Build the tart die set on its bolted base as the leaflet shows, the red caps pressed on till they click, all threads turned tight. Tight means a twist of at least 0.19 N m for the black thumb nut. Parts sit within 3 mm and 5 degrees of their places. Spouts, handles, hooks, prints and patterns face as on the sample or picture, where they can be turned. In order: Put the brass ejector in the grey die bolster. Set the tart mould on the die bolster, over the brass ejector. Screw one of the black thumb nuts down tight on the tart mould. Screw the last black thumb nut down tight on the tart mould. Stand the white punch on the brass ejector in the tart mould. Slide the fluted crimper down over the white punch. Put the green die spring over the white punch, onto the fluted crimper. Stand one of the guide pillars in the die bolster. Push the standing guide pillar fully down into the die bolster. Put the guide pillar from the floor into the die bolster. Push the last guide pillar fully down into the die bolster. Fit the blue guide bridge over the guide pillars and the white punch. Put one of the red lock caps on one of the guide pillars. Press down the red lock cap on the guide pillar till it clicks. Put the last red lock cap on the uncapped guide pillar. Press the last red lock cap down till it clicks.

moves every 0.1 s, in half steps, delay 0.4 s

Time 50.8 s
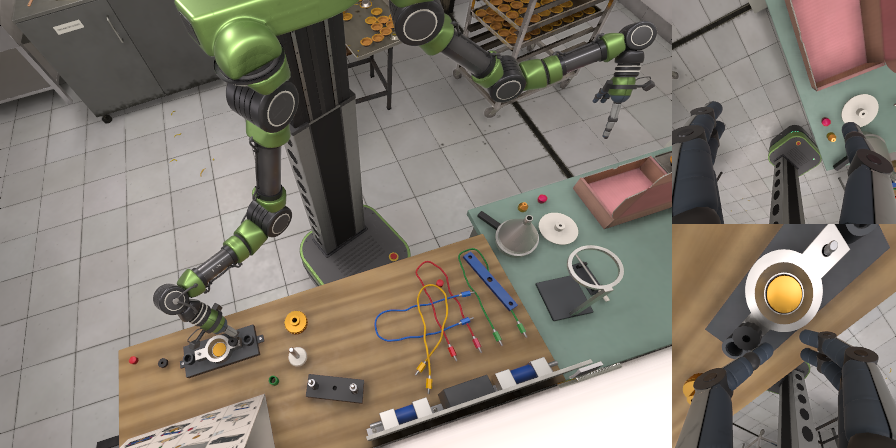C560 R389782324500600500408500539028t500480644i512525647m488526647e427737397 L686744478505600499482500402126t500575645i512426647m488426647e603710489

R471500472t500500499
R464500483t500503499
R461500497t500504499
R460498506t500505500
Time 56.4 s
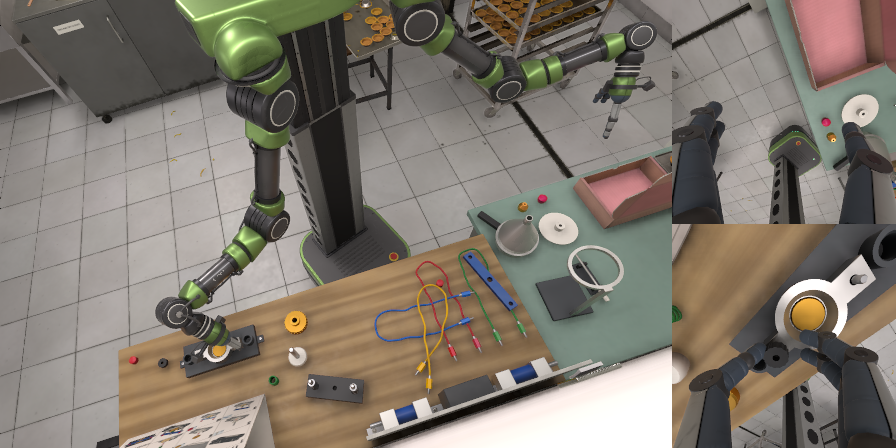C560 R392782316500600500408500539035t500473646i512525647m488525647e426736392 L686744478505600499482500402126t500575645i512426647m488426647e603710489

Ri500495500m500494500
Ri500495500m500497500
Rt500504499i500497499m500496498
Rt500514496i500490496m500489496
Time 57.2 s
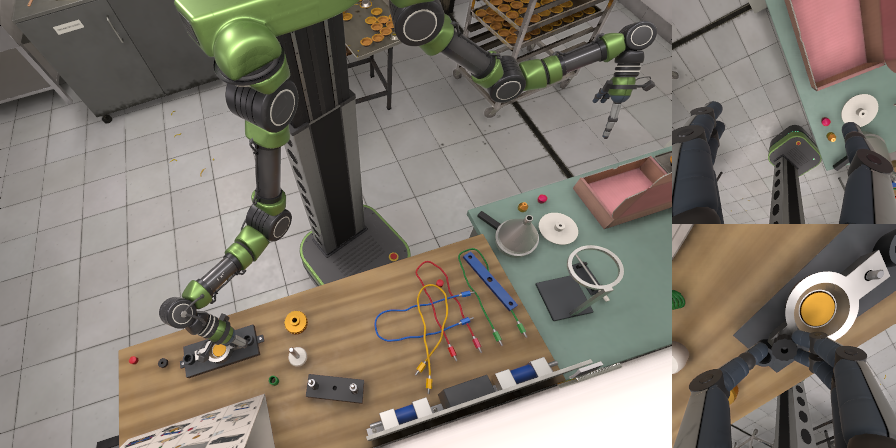C560 R395782317500600500405500532025t500475645i512517647m488516647e427736393 L686744478505600499482500402126t500575645i512426647m488426647e603710489

R500496500t500513495i500487495m500487495
Rt500499500i500499500m500500501
Rt500498500i500501500m500501500
Rt500497500i500503500m500502500
Rt500497500i500503499m500503499
Rt500497500i500503499m500503499
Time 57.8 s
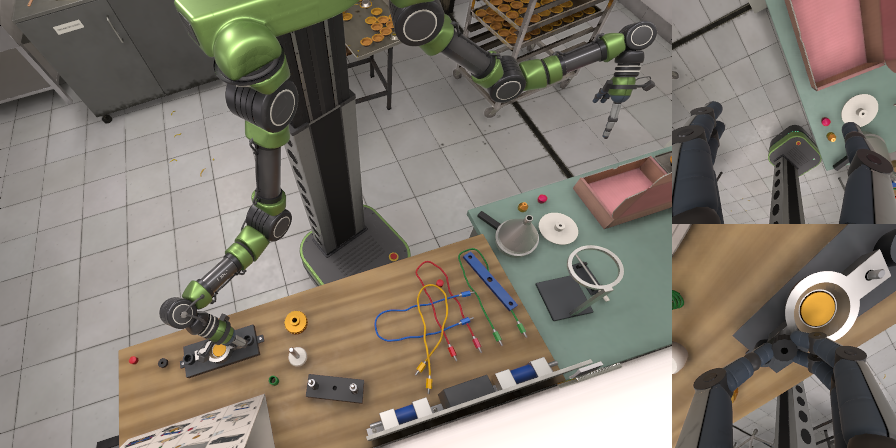C560 R395782317500600500405500532017t500481643i512515646m488515646e428736393 L686744478505600499482500402126t500575645i512426647m488426647e603710489

Rt500500499
Rt500502500i500501500
Rt500501500i500503500m500503500
Rt500498502i500504501m500505501
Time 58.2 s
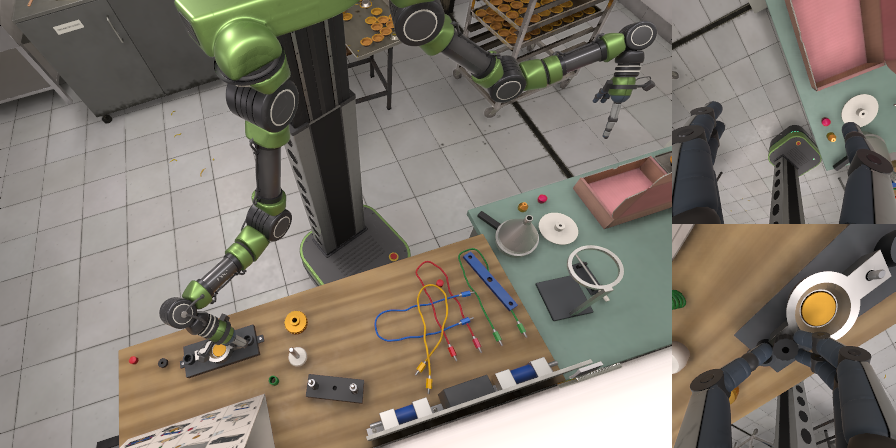C560 R396782317500600500405500532024t500478643i512519646m488519646e428736393 L686744478505600499482500402126t500575645i512426647m488426647e603710489

R498500501500504500500t500496502i500504501
R498500501500512500500t500496502i500503501
R496500501500514500500m500502500 L498498501
R491500503
R487502505t500499501
R484502503
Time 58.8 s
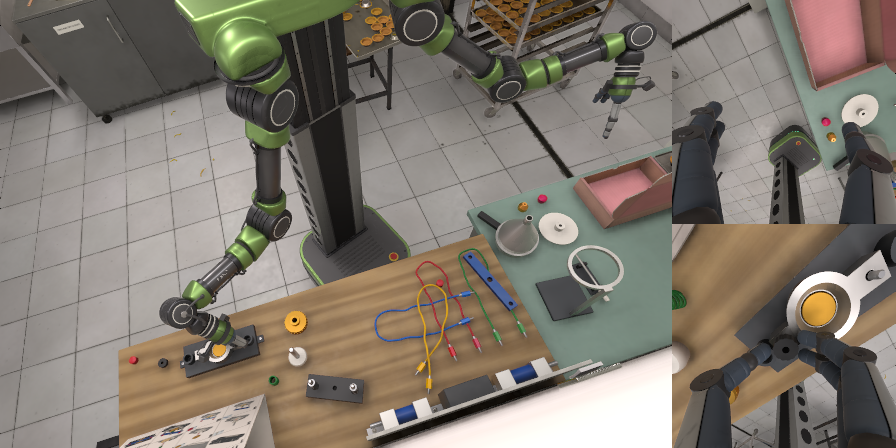C560 R396781317500600500405500533030t500476644i512524646m488524646e428736393 L686744478505600499482500402126t500575645i512426647m488426647e603710489

R484502503
R485500501
R486500496
R485500493t500502499
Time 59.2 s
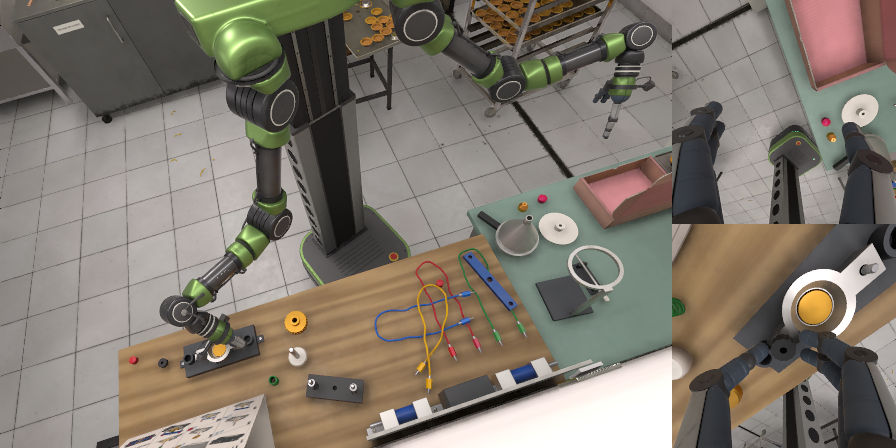C560 R395782317500600500408500538034t500474645i512525647m488525647e428737394 L686744478505600499482500402126t500575645i512426647m488426647e603710489

R482500491t500503499
R480500492t500504499
R481500494t500505499
R480500498t500506499
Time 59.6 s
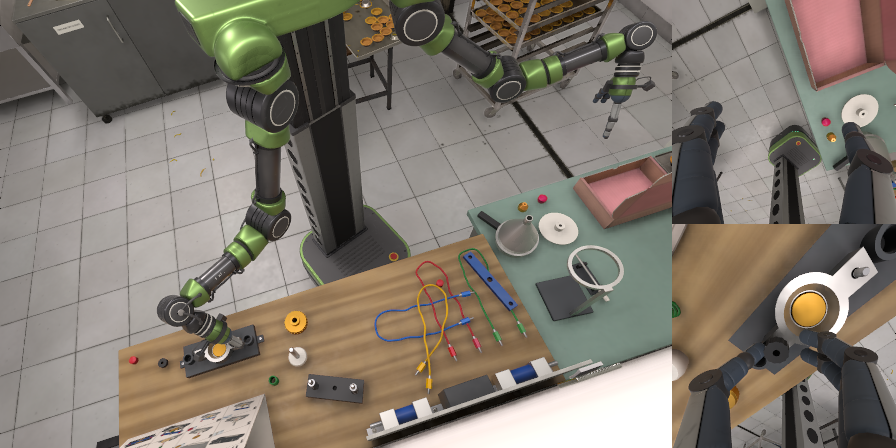C560 R393782317500600500408500538037t500471646i512525647m488526647e427736393 L686744478505600499482500402126t500575645i512426647m488426647e603710489

R482500502t500507499
R480500505
R481500507t500508498
R480500509t500509498
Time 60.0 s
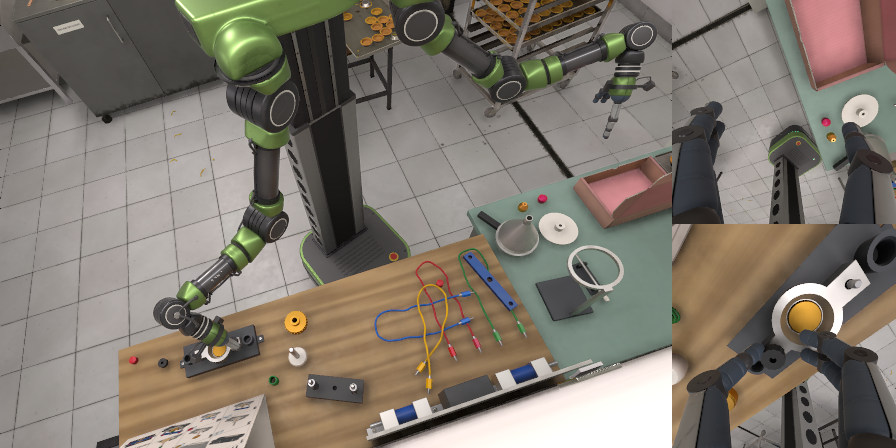C560 R391782315500600500408500538038t500470646i512525647m488526647e425735391 L686744478505600499482500402126t500575645i512426647m488426647e603710489

R481500513t500510498
R484500514t500510498
R487500517
R489500518
